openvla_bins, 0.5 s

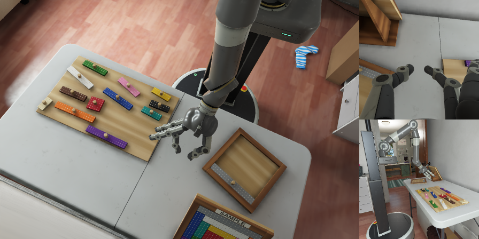R 21 110 955, -38 80 47, -89 -45 4, 25, tips 0 -25 176, 30 123 159, 0 23 179, -30 122 159. Camera 1015, 10 -42 -90

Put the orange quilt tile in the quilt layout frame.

42 90 136 128 132 139 42 128 128 128 128 128 128 128 128 128 128 128 128
